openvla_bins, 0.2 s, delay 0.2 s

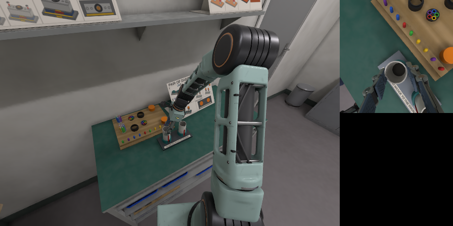R -18 99 780, -34 70 63, -9 -69 72, 47. Base. Camera 737, 0 -72 -69

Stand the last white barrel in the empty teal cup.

128 131 131 128 128 128 76 128 128 128
